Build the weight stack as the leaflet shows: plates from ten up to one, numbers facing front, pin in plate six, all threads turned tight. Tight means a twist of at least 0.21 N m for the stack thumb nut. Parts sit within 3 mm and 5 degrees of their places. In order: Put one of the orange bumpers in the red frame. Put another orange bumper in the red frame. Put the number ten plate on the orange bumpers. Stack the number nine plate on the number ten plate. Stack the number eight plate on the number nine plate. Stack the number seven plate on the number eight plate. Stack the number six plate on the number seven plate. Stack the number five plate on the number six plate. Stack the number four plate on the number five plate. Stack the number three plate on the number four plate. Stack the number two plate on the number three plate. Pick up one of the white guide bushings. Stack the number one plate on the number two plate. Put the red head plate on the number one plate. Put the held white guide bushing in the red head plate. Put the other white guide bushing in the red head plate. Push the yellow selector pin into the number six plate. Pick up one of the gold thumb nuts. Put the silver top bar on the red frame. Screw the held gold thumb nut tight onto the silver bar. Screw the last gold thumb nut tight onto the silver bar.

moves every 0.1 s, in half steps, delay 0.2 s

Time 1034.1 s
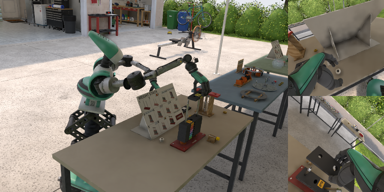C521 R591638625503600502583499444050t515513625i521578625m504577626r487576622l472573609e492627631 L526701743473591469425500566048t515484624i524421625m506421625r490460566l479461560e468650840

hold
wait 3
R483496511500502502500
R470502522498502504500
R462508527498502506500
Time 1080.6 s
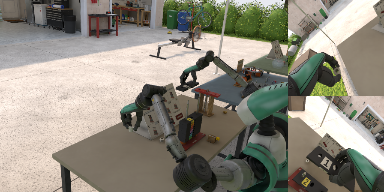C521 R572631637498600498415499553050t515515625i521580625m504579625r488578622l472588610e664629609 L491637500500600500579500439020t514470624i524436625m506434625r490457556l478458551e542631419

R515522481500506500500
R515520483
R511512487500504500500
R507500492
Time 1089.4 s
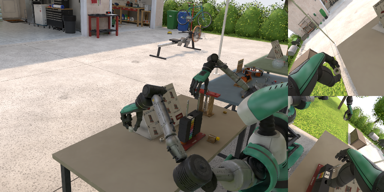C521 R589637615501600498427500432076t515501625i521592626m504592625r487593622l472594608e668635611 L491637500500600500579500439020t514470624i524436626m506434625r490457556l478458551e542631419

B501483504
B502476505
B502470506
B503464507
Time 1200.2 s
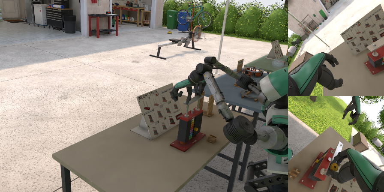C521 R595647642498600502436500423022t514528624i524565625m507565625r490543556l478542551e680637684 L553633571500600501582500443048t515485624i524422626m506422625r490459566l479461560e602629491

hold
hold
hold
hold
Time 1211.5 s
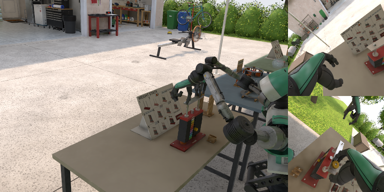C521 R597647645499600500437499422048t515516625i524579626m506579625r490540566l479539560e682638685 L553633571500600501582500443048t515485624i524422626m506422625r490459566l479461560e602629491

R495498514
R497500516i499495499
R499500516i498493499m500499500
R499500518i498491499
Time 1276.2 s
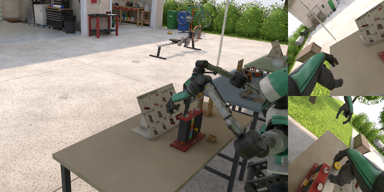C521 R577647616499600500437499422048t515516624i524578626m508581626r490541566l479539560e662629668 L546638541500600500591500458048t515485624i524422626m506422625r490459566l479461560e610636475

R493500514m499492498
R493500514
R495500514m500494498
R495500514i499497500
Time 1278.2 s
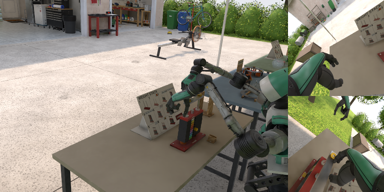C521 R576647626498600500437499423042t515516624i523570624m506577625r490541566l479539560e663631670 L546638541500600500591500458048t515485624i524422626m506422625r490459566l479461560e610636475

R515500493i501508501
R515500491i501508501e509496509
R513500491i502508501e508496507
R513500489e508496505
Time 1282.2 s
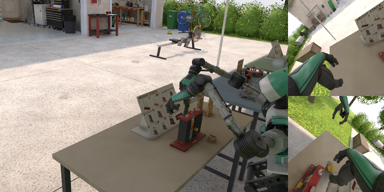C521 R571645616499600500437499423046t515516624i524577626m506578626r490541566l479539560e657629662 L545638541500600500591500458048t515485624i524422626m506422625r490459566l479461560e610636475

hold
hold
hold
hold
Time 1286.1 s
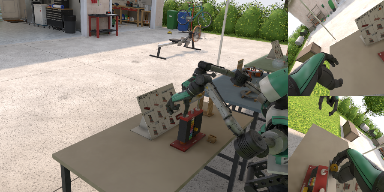C521 R573647615499600500413499451020t510528624i525562625m506564625r490543556l478542551e663626667 L546638541500600500591500458048t515485624i524422626m506422625r490459566l479461560e610637475

R498498502502540500500
R500498502502536500500
R500498502500526500500t512526491i497487495
R500498504500518500500
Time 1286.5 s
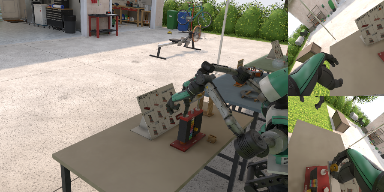C521 R573647615499600500402499479020t510528624i524563625m506565625r490543556l478542551e666620666 L546638541500600500591500458048t515485624i524422626m506422625r490459566l479461560e610636475

R500498504500514500500
R500498502500514498500t513527490
R500498502500514498500
R500500502500498500500t514528490i497486495
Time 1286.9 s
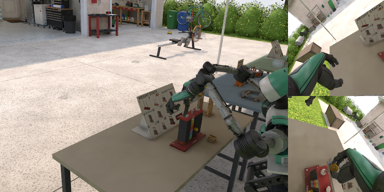C521 R573647615499600500401499489020t510528624i525563625m506565625r490543556l478542551e666618665 L546638541500600500591500458048t515485624i524422626m506422625r490459566l479461560e610636475

hold
hold
R500500500500502500500
hold
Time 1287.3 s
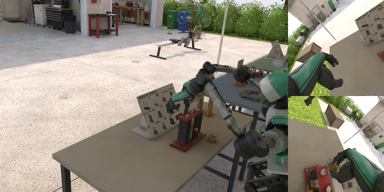C521 R573647615499600500401499488021t513528624i525563625m506565625r490543556l478542551e666619666 L546638541500600500591500458048t515485624i524422626m506422625r490459566l479461560e610636475

Rt511524492i497488496m500488495
R500498500t505510497i498495498m500495498
Rt500499500i500501500m499500500
Rt500499500i500501500m499501500
Rt501499500i500502500m500502500
Rt501499500i500502500m500502500
R502498500t501496500i500505500m500504500
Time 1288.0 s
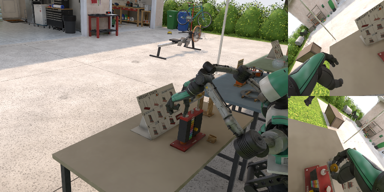C521 R572647615499600500401499488025t512525624i525564625m505566626r490543556l478542551e666618665 L545638541500600500591500458048t515485624i524422626m506422625r490459566l479461560e610636475

Rt502491500i500511500m500509500r500500503l500500503
Rt502493500i499509500m501507500r500499504l500499504
Rr500498507l501497504
Rt501499500i499501500r500499504l501498505
Rt501500500r500500503l500500503
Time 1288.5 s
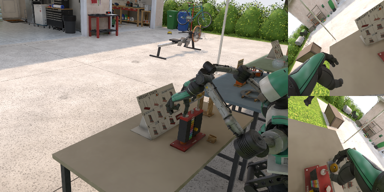C521 R573647615499600500401499489041t514519624i525574625m506574626r490543559l478541553e666618665 L546638541500600500591500458048t515485624i524422626m506422625r490459566l479461560e610636475

Rr500500502l500500503
Rr500500502
hold
Rr500499501
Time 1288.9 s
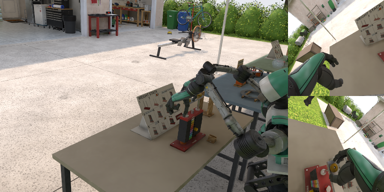C521 R573647615499600500401499489042t515518624i524575625m507575626r490541565l478539559e666618665 L546638541500600500591500458048t515485624i524422626m506422625r490459566l479461560e610636475

Rr500499501
hold
hold
Rr500500501
hold
hold
R500498498
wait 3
R506486498t500496500i500505500m500505500
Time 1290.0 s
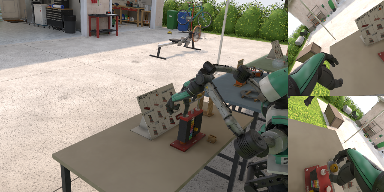C521 R573647615499600500401499489042t515518624i524575625m507575626r490540566l478539559e666618665 L545638541500600500591500458048t515485624i524422626m506422625r490459566l479461560e610636475

R514470495t500490500i500510500m500510500
R533456486t500485500i500515500m500515500
R552454478t500482500i500517500m500517500
R564458472t500482500i500518500m500518500e532472506
R568464473t500484499i500516499m500516500e533474508
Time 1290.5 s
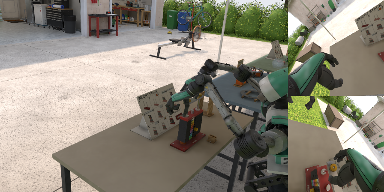C521 R576642613499600500401499489060t515509624i524585626m507584626r490540566l478539559e667616665 L545638541500600500591500458048t515485624i524422626m506422625r490459566l479461560e610636475

R570472471e533478510
R568476473e531482510
R560482476
R543488481
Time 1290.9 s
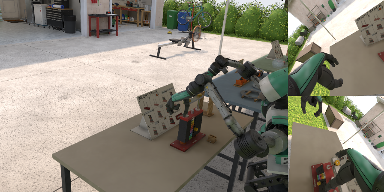C521 R591634607498600500401498489096t515489623i524604625m507605626r490540566l478539559e676611668 L546638541500600500591500458048t515485624i524422626m506422625r490459566l479461560e610636475

R523494490
R508498497
hold
hold
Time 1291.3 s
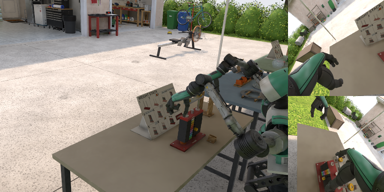C521 R598632604498600500401498489096t515488623i524604625m507606626r490540566l478539559e678609668 L546638541500600500591500458048t515485624i524422626m506422625r490459566l479461560e610636475

hold
hold
hold
hold
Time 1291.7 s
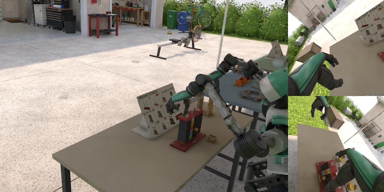C521 R598632604499600500401499489096t515488623i524604625m507606626r490540566l478539559e678609668 L546638541500600500591500458048t515485624i524422626m506422625r490459566l479461560e610636475

hold
hold
hold
hold
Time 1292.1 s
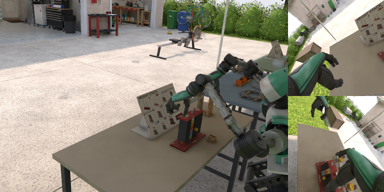C521 R598632604499600500401499489096t515488623i524604625m507606626r490540566l478539559e678609668 L546638541500600500591500458048t515485624i524422626m506422625r490459566l479461560e610636475

done
